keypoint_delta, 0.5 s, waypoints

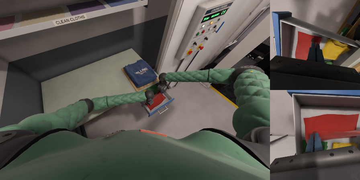R 294 872 508, 12 97 -21, -68 -7 -73, 2. L 127 876 382, 5 99 11, -63 -6 77, 2. Base. Head 0 58. Camera 1665, 0 85 52, 100 0 0

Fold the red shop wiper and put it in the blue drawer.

R486483527483504506475501501 L479487524491496514495500506 B500500500 E500499
